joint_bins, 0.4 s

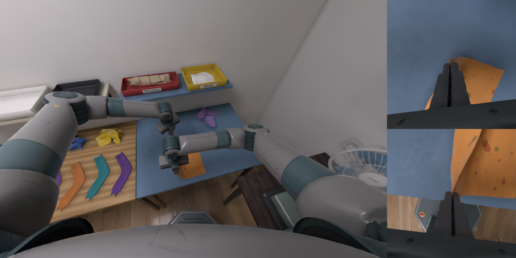R joints 57 6 -94 108 56 -91 89, 386 95 109, -1 4 -100, 23 -97 -4, 2. L joints 77 29 -108 95 65 -67 118, 627 148 116, 17 3 -99, 68 -73 9, 2. Torso joints 869. Base. Head 0 52. Camera 132 3 807, 62 0 -79, 0 -100 0

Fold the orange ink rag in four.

127 158 132 147 130 153 110 0 127 116 132 119 130 123 141 0 127 128 128 128 128 128
